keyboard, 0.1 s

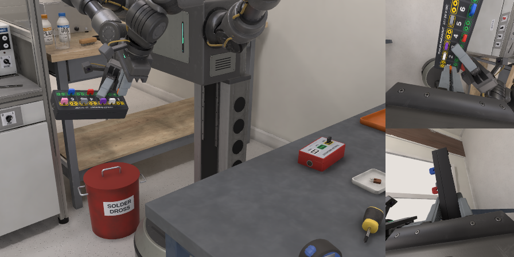R -241 363 1035, -17 27 -95, -37 87 32, 35. L -180 332 1036, -38 87 32, -38 -46 80, 4. Camera 505, 0 39 92, 100 0 0

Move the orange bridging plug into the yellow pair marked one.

R> x35 L> d1 f3 s4 x4
